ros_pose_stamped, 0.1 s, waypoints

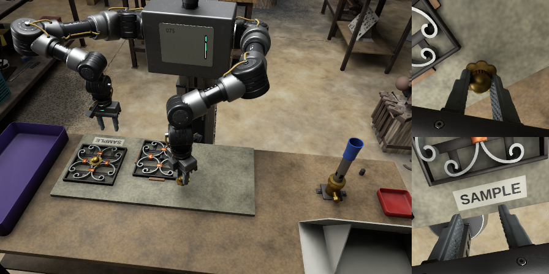R 377 -279 958, 1 0 -100, 6 -100 0, 48. L 576 71 951, 1 0 -100, 67 74 0, 27. Base. Camera 1251 243 1798, -72 -10 -68, -16 99 2
right_pose: {position: {x: 0.3766, y: -0.2789, z: 0.9577}, orientation: {x: -1.000, y: -0.030, z: -0.003, w: 0.001}}
right_gripper: {position: 0.0482}
left_pose: {position: {x: 0.5763, y: 0.0708, z: 0.9513}, orientation: {x: 0.358, y: 0.934, z: 0.001, w: 0.002}}
left_gripper: {position: 0.0271}
base: {forward: 0.0000, left: 0.0000, turn_left: 0.000}

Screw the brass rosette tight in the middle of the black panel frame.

right_pose: {position: {x: 0.3772, y: -0.2787, z: 0.9569}, orientation: {x: -0.999, y: -0.032, z: -0.001, w: 0.001}}
right_gripper: {position: 0.0512}
left_pose: {position: {x: 0.5255, y: 0.0270, z: 0.9531}, orientation: {x: 0.305, y: 0.952, z: 0.001, w: -0.002}}
left_gripper: {position: 0.0162}
base: {forward: 0.0001, left: 0.0000, turn_left: 0.001}
